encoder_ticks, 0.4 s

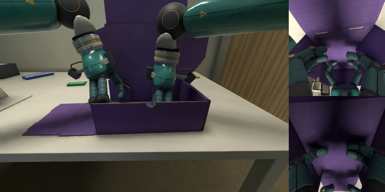R joints 93 42 -72 92 -99 79 67, 501 -36 3, -1 11 -99, -100 -5 0, 41, tips 0 -30 129, 12 28 130, -12 29 130. L joints 79 51 -53 101 -95 80 53, 487 72 38, -4 -34 -94, 99 -15 1, 42, tips 0 30 129, 12 -29 130, -12 -29 130. Torso joints 413. Base. Head 0 24. Camera 191 0 197, 91 0 -41, 0 -100 0
3106,2521,1227,3098,922,2949,2813,41,0,-30,129,12,28,130,-12,29,130,2945,2629,1449,3202,964,2956,2657,42,0,30,129,12,-29,130,-12,-29,130,413,0,0,2048,2048,2322

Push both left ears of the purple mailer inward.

3095,2521,1222,3097,908,2932,2810,44,0,-30,129,12,33,138,-12,29,130,2959,2598,1438,3187,951,2957,2674,43,0,31,129,12,-29,130,-12,-29,131,412,0,0,2048,2048,2322
